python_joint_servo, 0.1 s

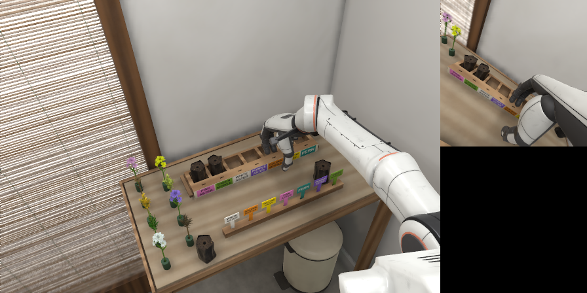R joints 6 -4 108 -1 46 -28, 612 -10 132, 0 1 -100, 100 8 0, 65, tips 21 24 177, 34 109 178, 9 110 178, -14 57 94, -30 55 84. Torso joints 341. Base. Camera -79 356 918, 70 -19 -68, -33 -94 -8
arm.servo_j([0.105, -0.069, 1.890, -0.025, 0.801, -0.493])
arm.gripper.move(0.065)
arm.move_thumb(0.021, 0.024, 0.177)
arm.move_index(0.034, 0.109, 0.178)
arm.move_middle(0.009, 0.110, 0.178)
arm.move_ring(-0.014, 0.057, 0.094)
arm.move_little(-0.030, 0.055, 0.084)
torso.move(0.341)
base.move(0.000, 0.000, 0.000)

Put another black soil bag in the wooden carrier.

arm.servo_j([0.114, -0.066, 1.930, -0.004, 0.759, -0.503])
arm.move_thumb(0.021, 0.023, 0.177)
arm.move_ring(-0.014, 0.057, 0.093)
